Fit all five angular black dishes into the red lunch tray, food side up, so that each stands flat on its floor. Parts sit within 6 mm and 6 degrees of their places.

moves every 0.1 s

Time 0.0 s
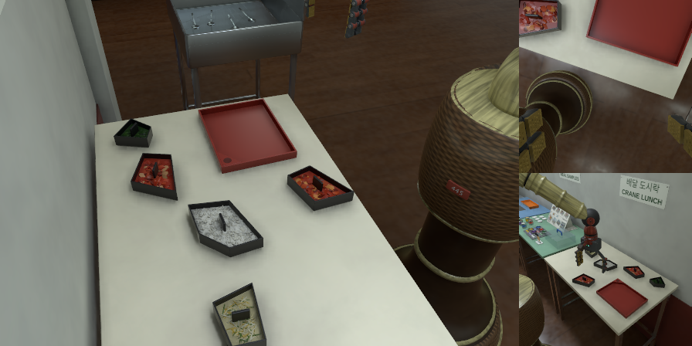C542 R542605502501600500437501577132e630485477

R502498500
B502496500
B506486500
B512474500
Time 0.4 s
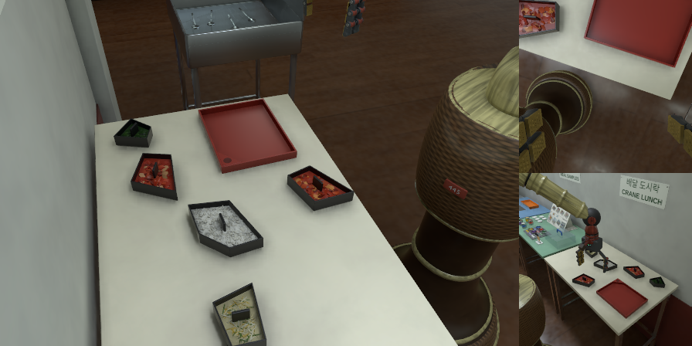C542 R540605503500600500437500577132e628485478

B518462499
B522453499
B524448500
B525446500
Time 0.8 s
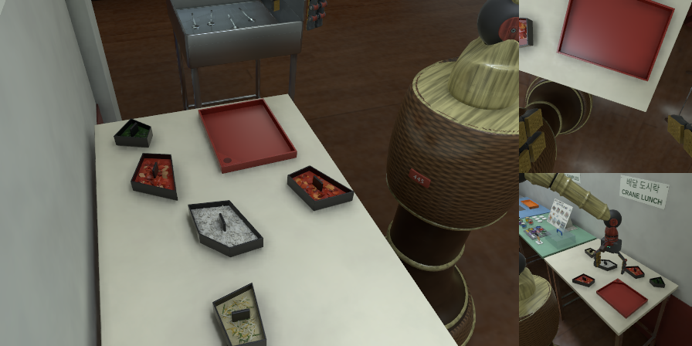C542 R518606514501600500437501577132e608485487

B524448499
B521454499
B517463500
R504497498 B512474500
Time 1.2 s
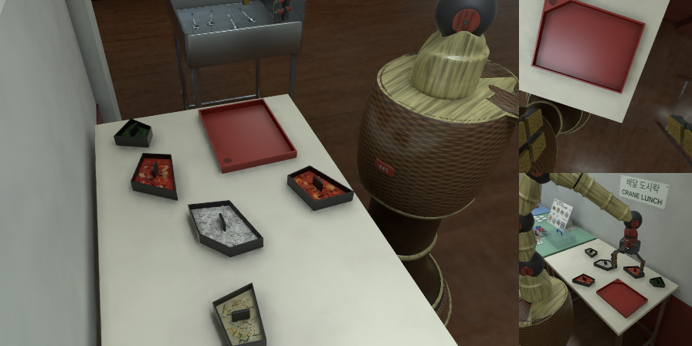C542 R500606523501600499437501577132e590484497

B506487500
hold
hold
hold
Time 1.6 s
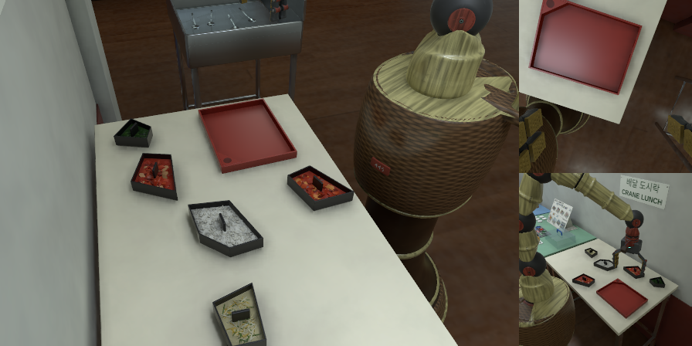C542 R499605523500600500437500577132e587484498

hold
R497503494500503500460
R498506483500508500460
R498509471500512500460
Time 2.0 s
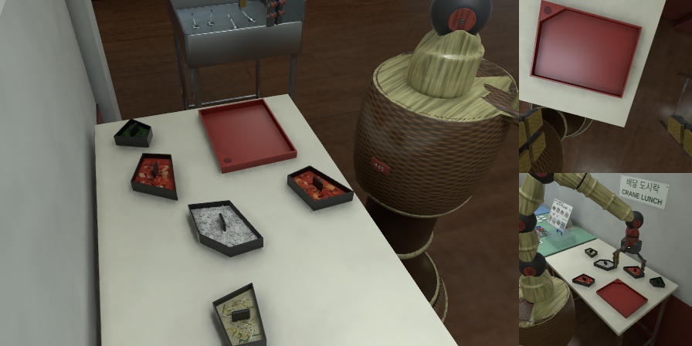C542 R497608519501600500443501582132e585485498

R495512462500516501500
R493516455500520501500
R492519450499522500460
R491520448499523500460
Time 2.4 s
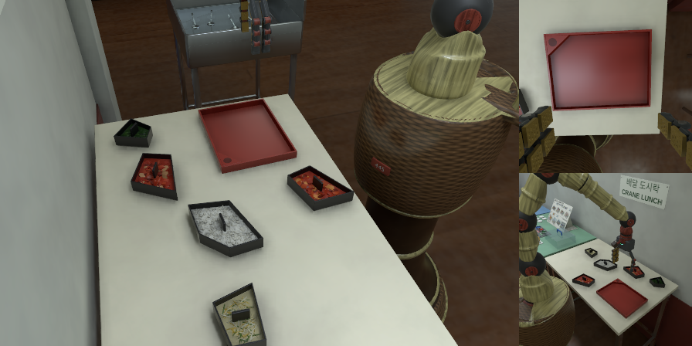C542 R494615498501600501471500596111e581486493

R491521447499523501460
R492520447498523501460
R492520447498524501460
R492520447499524501460
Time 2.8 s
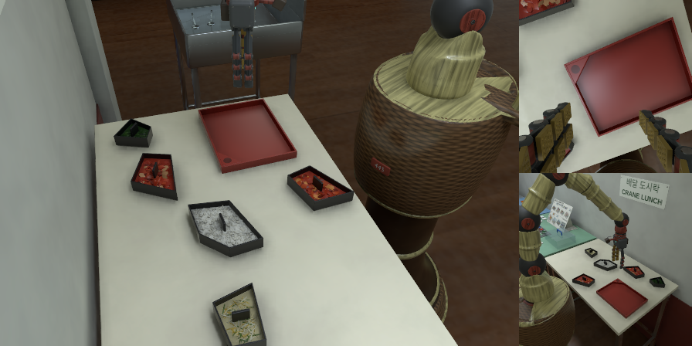C542 R490625475501600501507499600074e573490486

R492520447499523501460
R491520447499523501460
R491520447498524501468
R492520447498524501500
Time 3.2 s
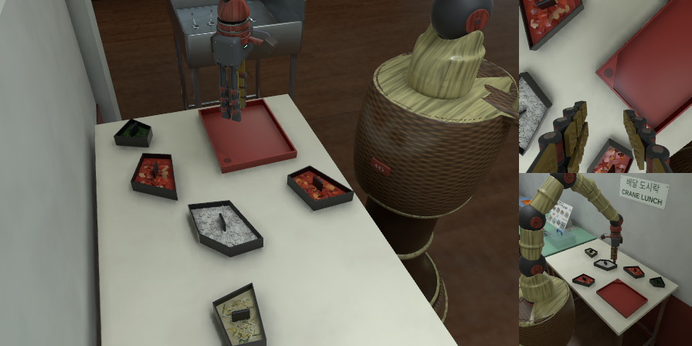C542 R487634452500600501541499591038e564495477

R492519447499523501500
R491520447499523500500
R491521447498524500500
R491523447498524501500
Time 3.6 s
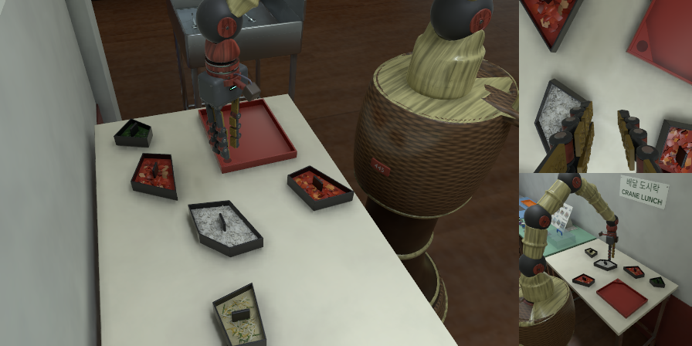C542 R483644429501600501570499571029e555503464

R491525449499523501500
R492526453499521501500
R493526459499519501500
R494523469499515501500
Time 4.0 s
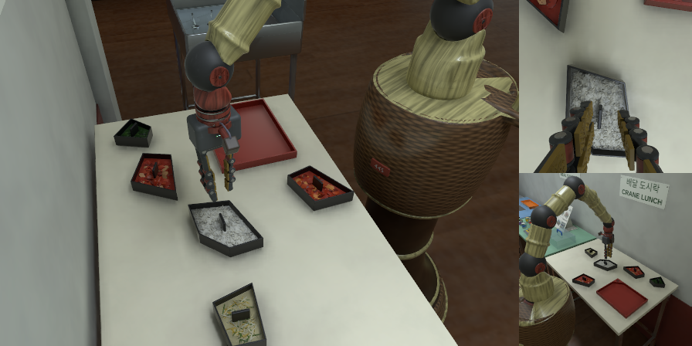C542 R480656409501600501588499547029e548514451

R496519478498511501500
R497512486498507501500
R499507493499504500500
R499502497
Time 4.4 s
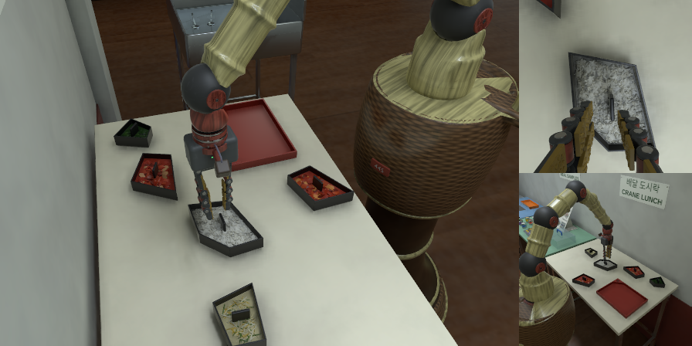C542 R479661404501600501593499538029e544520446

hold
hold
hold
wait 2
R501498502
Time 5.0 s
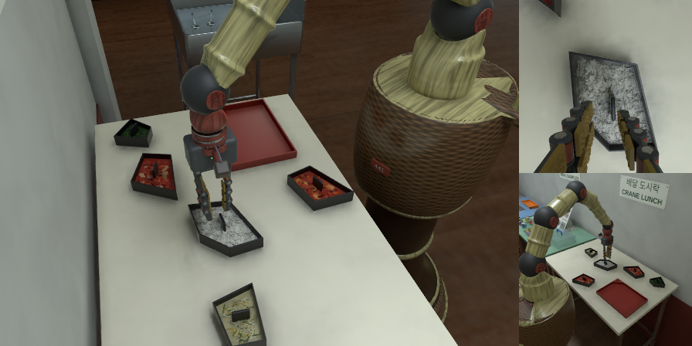C542 R479661404501600500592499538029e544520446

R501497502
hold
hold
hold
R504505502500500501500
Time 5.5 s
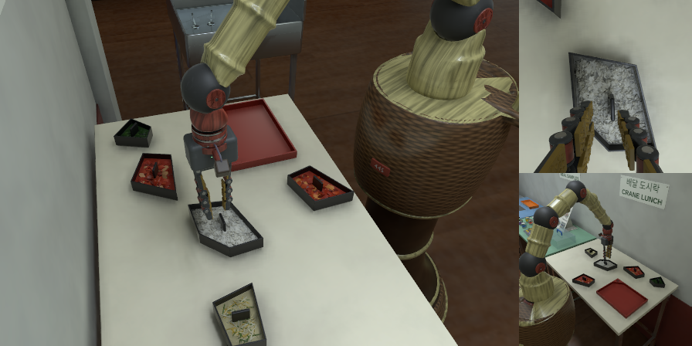C542 R479661404501600500592499538029e544520446

R508511503
R508517503
R505519502
R503519501
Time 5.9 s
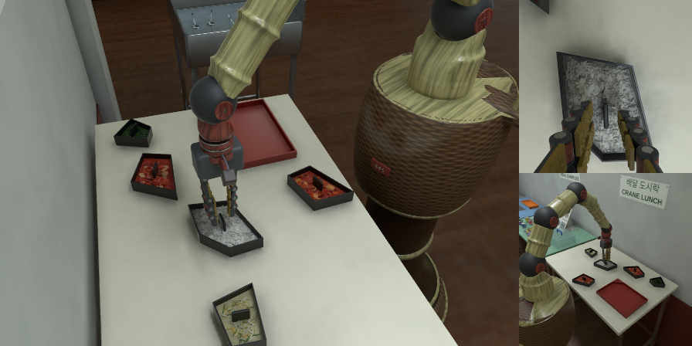C542 R482668405500600500592500538029e543523445

R501515500500501500471
R500510501
R500506502499500501500
hold
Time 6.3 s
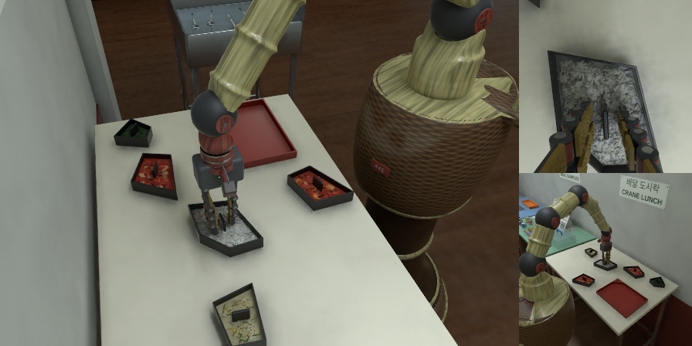C542 R481674405500600500593500538029e541526444

R502499501
hold
hold
hold
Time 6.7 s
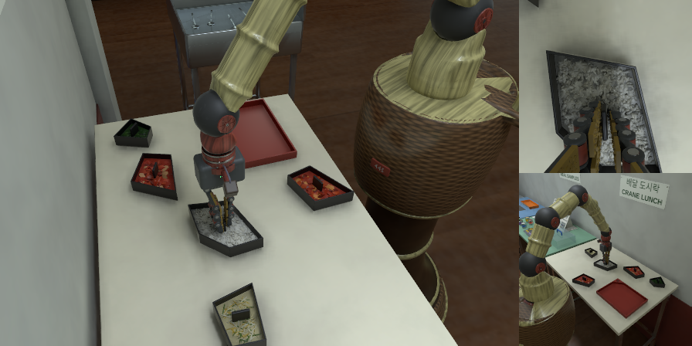C542 R482674405499600500593501538006e541526444

hold
hold
hold
R500492501
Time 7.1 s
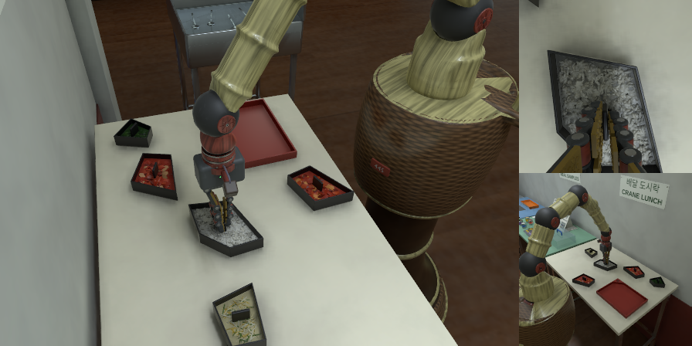C542 R482674405499600500593501538005e541526444

R500484501
R500473501500500500500
R502465503
R502462510
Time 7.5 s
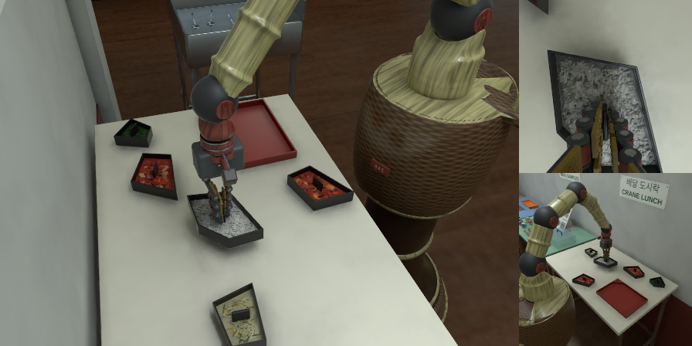C542 R482665405499600500593501538005e545520446

R502465520
R502473533
R503482545501501499500
R504491556
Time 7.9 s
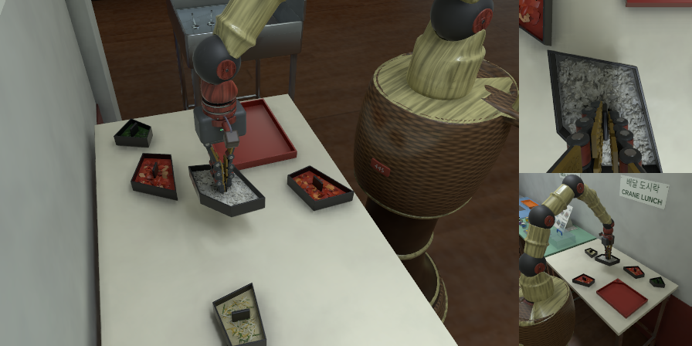C542 R482654418499600500593501537005e550511456

R504496562500501500500
R505498564500502500500
R505498564
R505500564502501499500
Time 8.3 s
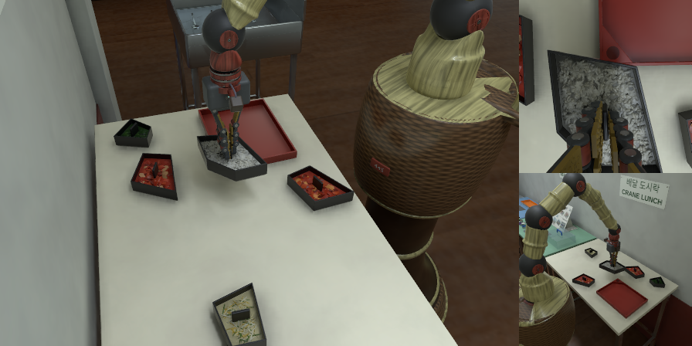C542 R483653445500600499594501535005e551506470

R505503563502501499500
R504505557501501500500
R504507549501501500500
R504507538
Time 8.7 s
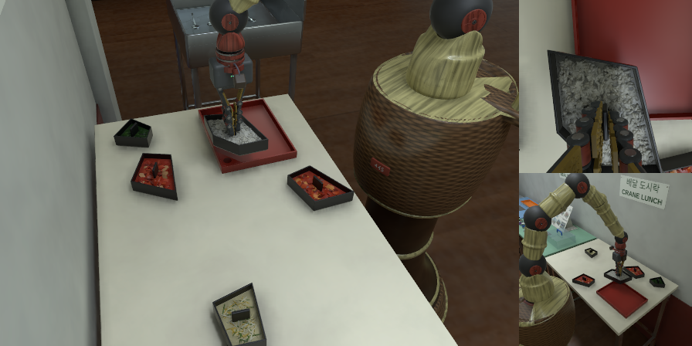C542 R484656470500600499594500534005e551506481

R503506528
R502504518
R502502510
R502500504
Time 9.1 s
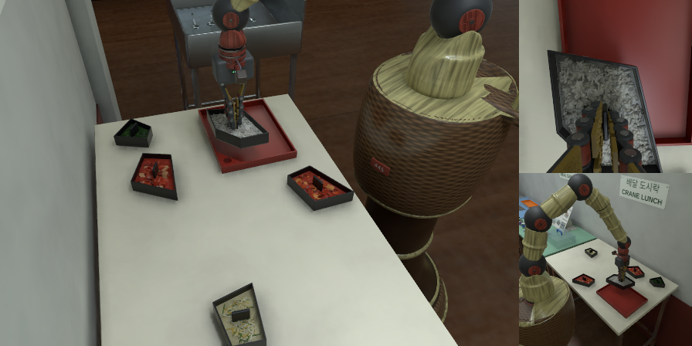C542 R484659479500600500594500534005e549507485

hold
hold
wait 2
R502497499
hold
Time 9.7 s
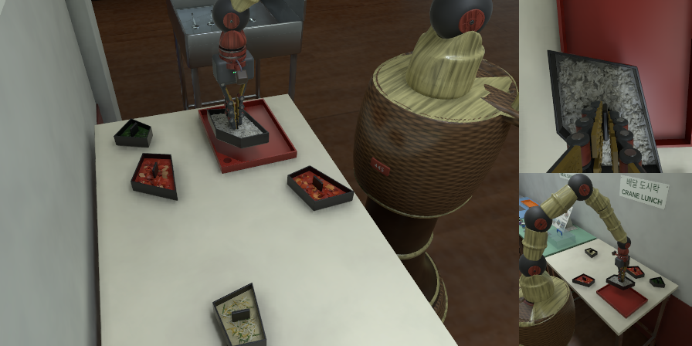C542 R484659479500600500594500534005e549507485

hold
hold
R502501499500501500500
R503504499
R503509499
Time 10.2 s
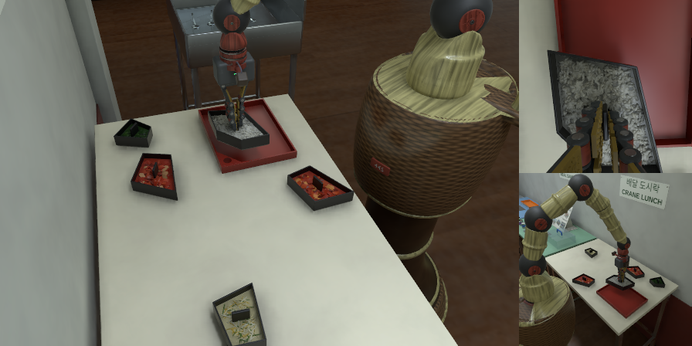C542 R485660479501600500594499533005e548507485

R502512500
R502513500
R502512500
R501512499
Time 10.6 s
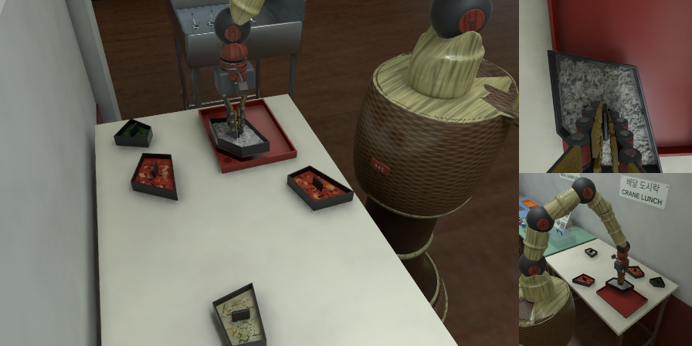C542 R485667479501600500594499533005e545511485

R501512499
R500509498
R500507497
R500503498
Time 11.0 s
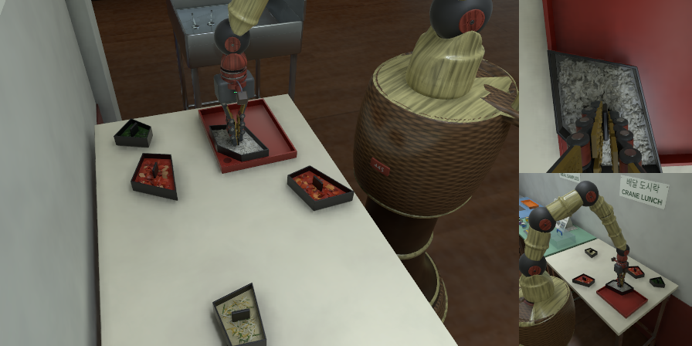C542 R485672478501600500594499533005e542514484

R501501499
hold
hold
R502499500500501500523
hold
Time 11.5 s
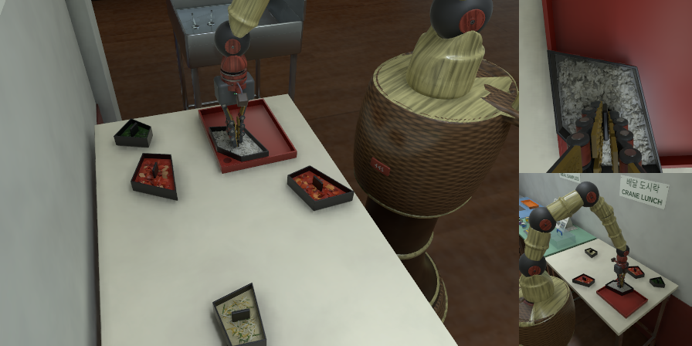C542 R485673478500600500594500533005e541515484

hold
hold
R501499500
hold
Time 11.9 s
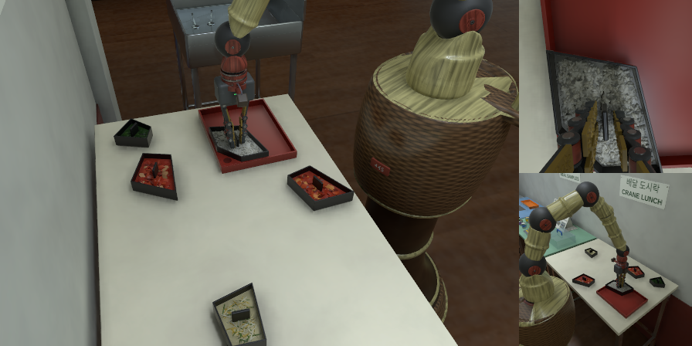C542 R485673478500600500595500532023e541515484

hold
hold
hold
hold
R501493499
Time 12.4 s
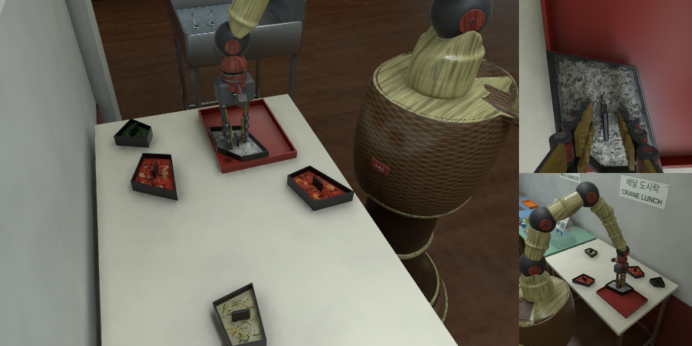C542 R485673478501600500595499532029e541515484

R502486499
R502478500
R501473500
R493471495500501500500
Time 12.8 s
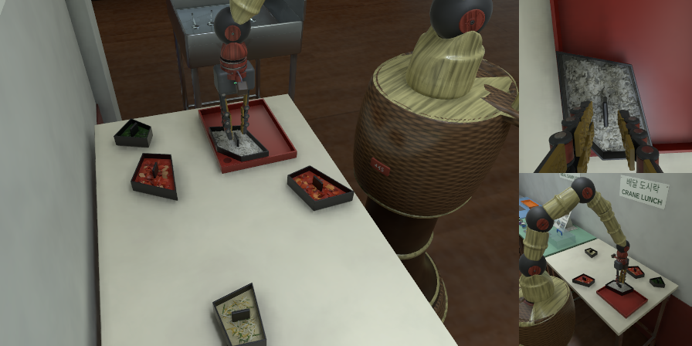C542 R484664478500600500595500532029e546510484

R484472490500503500500
R473478483500506500500
R464485478500508500500
R456493473500510500500
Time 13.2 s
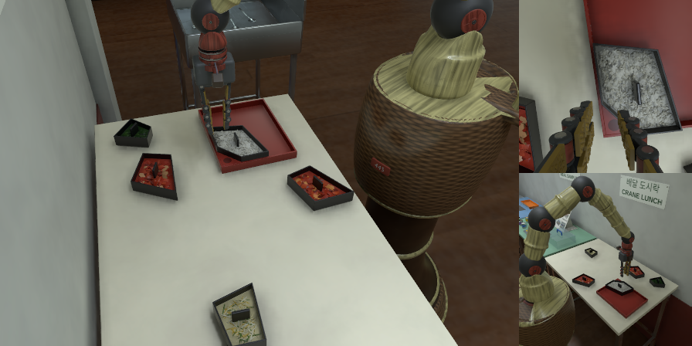C542 R471656469500600500597500523029e544510481

R451497470500511500500
R449500469500512500500
R450501469500512501500
R455503472499510502500
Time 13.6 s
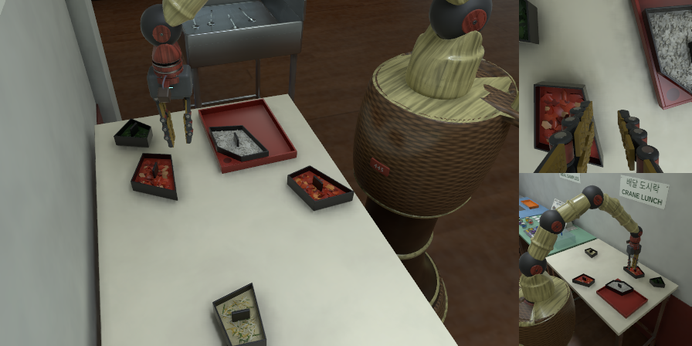C542 R449657455501600501600499505029e532521474

R461504476499509502500
R470505482500507501500
R478505486500505501500
R487503491499503502500
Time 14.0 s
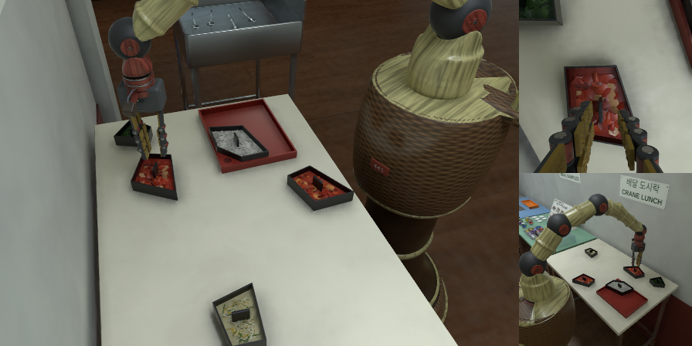C542 R436660447501600501600499496029e523533469

R493500495499502502500
hold
R501499500
hold
hold
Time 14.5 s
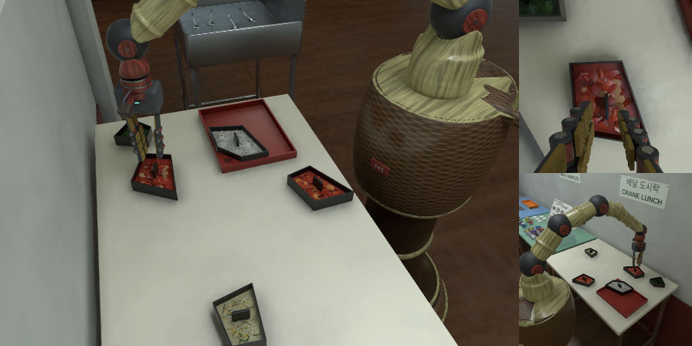C542 R435660447500600500600500495029e522534469

R502505499
R502512499
R503518500
R502520500
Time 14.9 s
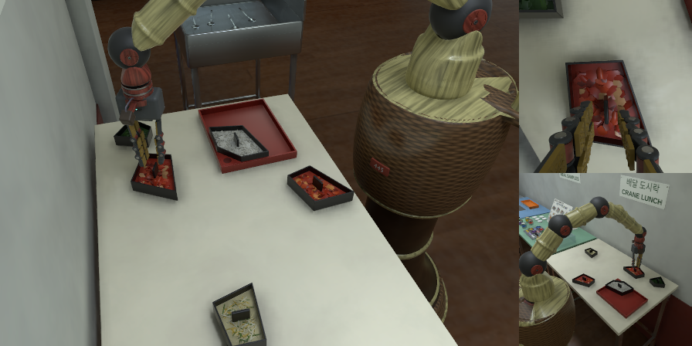C542 R435666446500600500600500495029e521537468

R502520500
R501516500500500500471
R502510500
R503507500
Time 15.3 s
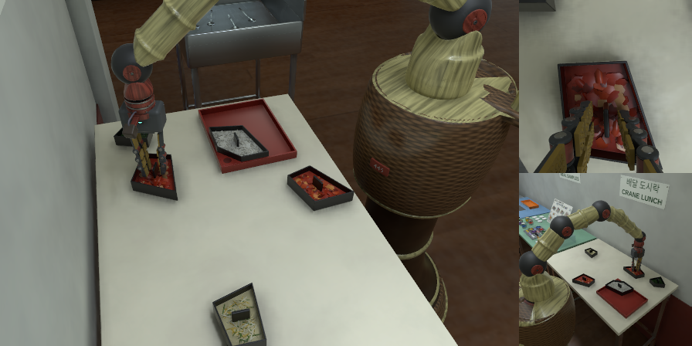C542 R435674446500600500600500495029e519542468

hold
hold
hold
R501498500
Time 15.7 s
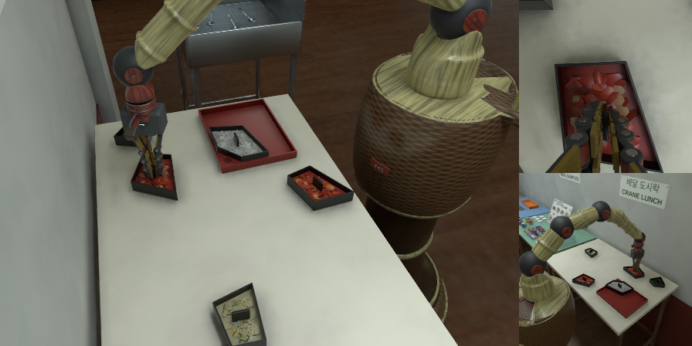C542 R436674446500600500600500495006e519542467

hold
hold
R501492500
R501484500
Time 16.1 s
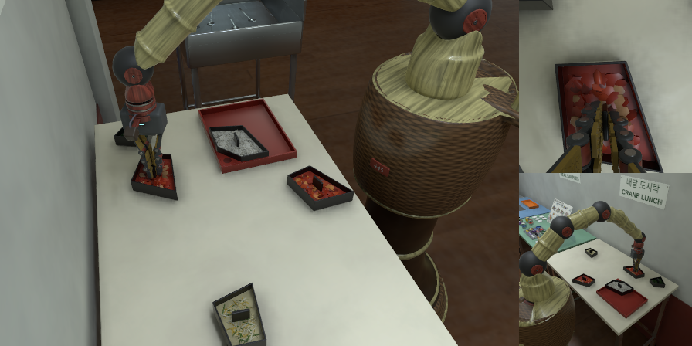C542 R436674446500600500600500495005e519542468

R501472500
R504464502
R507461508500499500500
R512464516500497500500
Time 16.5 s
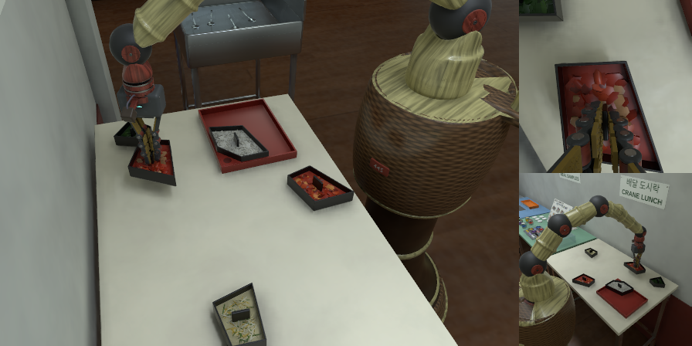C542 R436661448500600500600500495005e523533469

R518473527500495500500
R524481535500493500500
R530490544500492499500
R533495549501491499500
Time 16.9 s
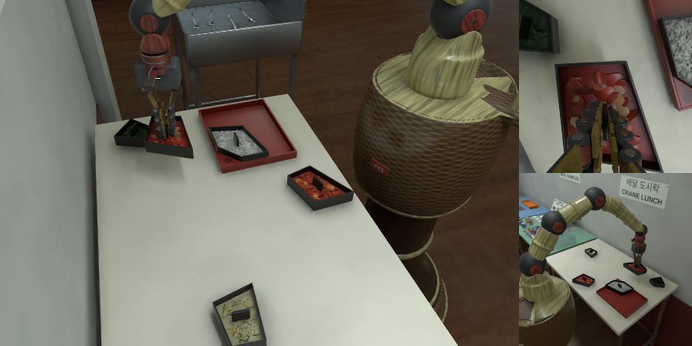C542 R445653463499600499600501505005e531521478

R534499551501491499500
R534498551501490500500
R534500551501490500500
R534502550501491499500
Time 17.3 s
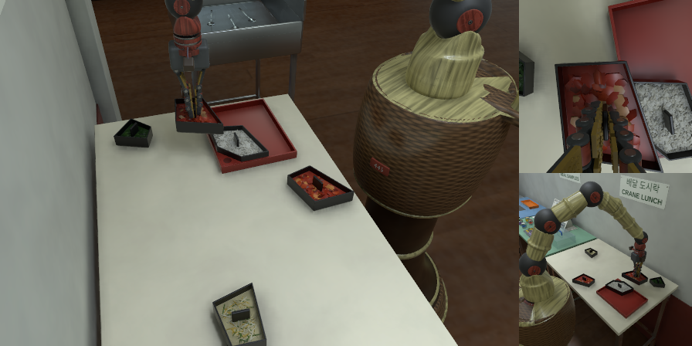C542 R459654486499600500598501519005e539514489

R531505545500492499500
R527507539500492499500
R521508531501494499500
R516507523501496500500
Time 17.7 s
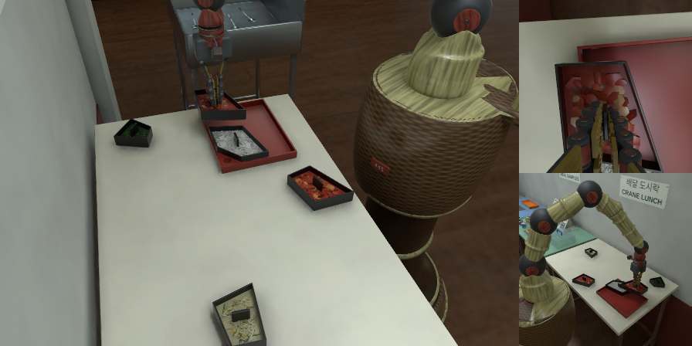C542 R470657503500600499595501530005e543512497

R511505514501497500500
R506502508
R503499503
hold
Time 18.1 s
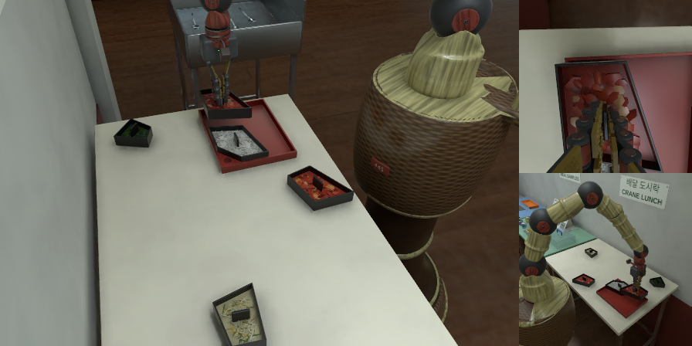C542 R473660508500600500594500533005e543512500

hold
R502500500
R502503500
R502508500
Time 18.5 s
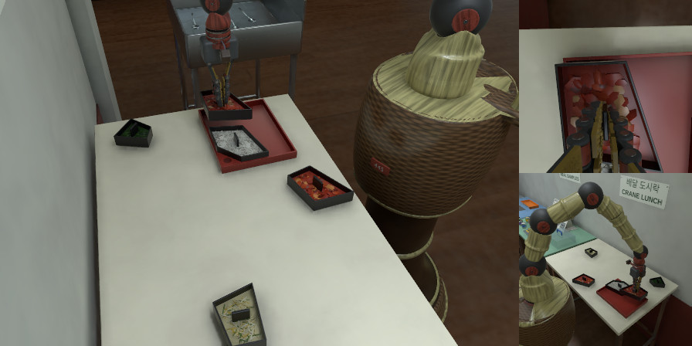C542 R473661508500600500595500533005e543512500

R501511500
R501513499
R501513499
R502512500
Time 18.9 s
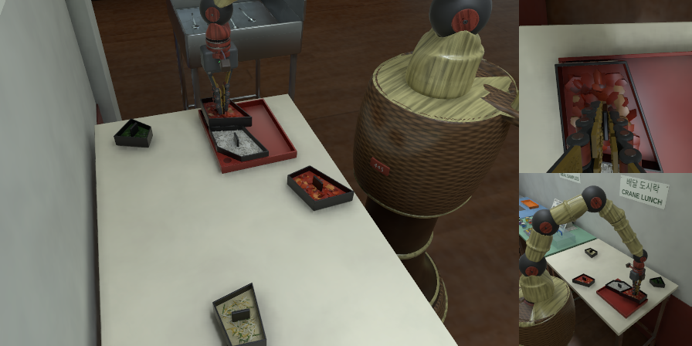C542 R473668508500600500595500533005e539516500

R501511500
R500509501
R500507501
R500504500
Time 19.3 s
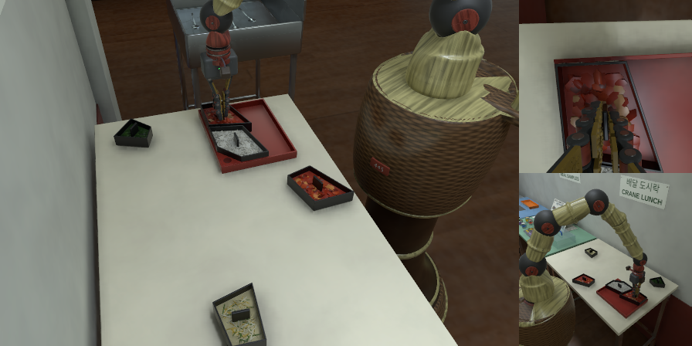C542 R472673508500600500595500533005e537519501

R501501500
hold
hold
R501499500500499500523
hold
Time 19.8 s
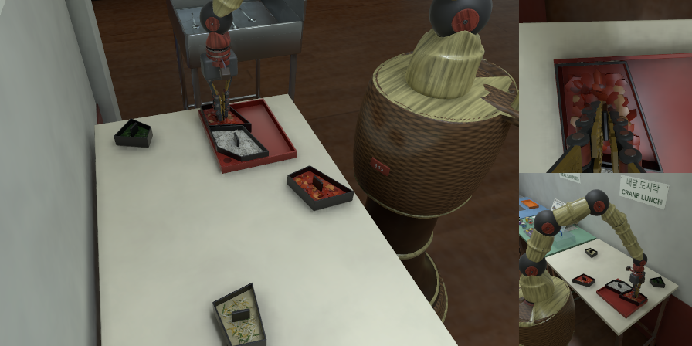C542 R472673508500600500594500533005e536520501

hold
hold
hold
hold
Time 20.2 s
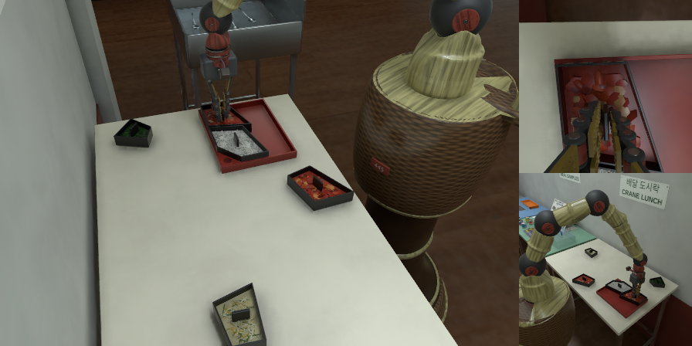C542 R472673508500600500594500533014e536520501

hold
hold
hold
hold
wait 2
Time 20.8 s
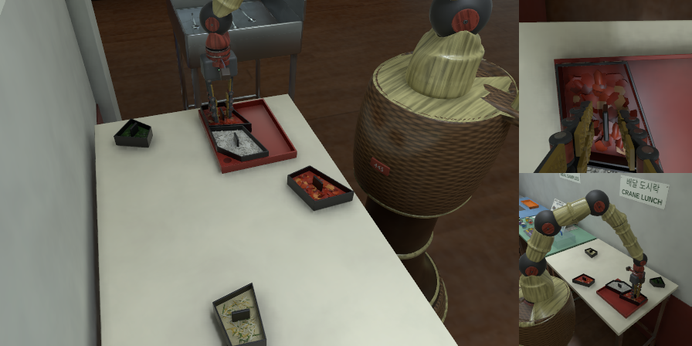C542 R472673508500600500594500534029e536520501

R502493500
R502486500
R502478500
R503473499
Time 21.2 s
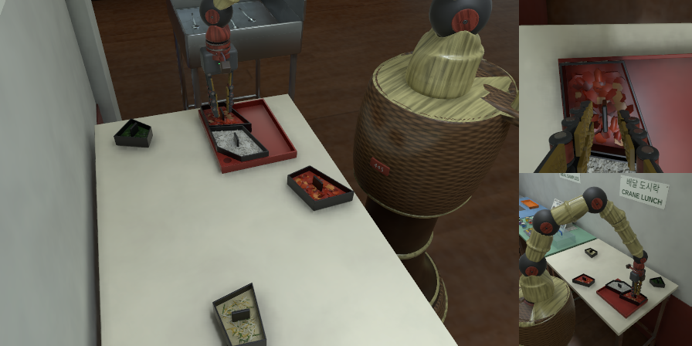C542 R472667508500600500594500534029e538517500

R507470493
R513472485500499500500
R521478476500498500500
R528485468500497500500
